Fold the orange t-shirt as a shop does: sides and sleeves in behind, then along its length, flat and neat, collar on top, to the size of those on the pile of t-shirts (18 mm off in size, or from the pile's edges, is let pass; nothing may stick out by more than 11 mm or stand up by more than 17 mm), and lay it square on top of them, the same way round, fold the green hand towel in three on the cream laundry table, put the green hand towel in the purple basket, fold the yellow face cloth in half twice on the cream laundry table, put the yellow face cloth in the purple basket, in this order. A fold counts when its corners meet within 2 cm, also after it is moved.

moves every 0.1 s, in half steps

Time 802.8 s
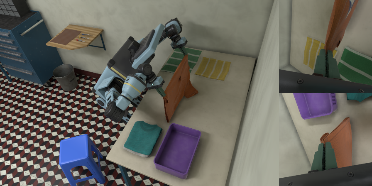C545 R502771503547585477423552537003e427758465 L550771603547585477423552537003e537755685

R532446483491500481500 L532448485491500481500
R534446482491500481500 L534446484491500481500
R536448482491500481500 L536446482491500481500
R536450482491500481500 L536450482491500481500
R536450482491500481500e519498505 L538452482491500481500
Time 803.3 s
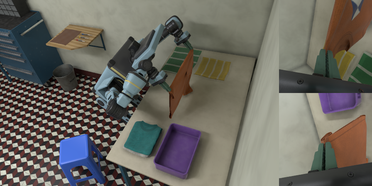C545 R512756498561574471433567532003e430754467 L560756598560574471433567532003e536752682

R538450482491500481500e523502504 L538452482491500481500e507502483
R539454479491500481500 L539454479491500481500e511506480
R539456479491500481500 L541458479491500481500
R541456479491500481500 L541456479491500481500
R543458479491500483500e521504505 L543458479491500481500
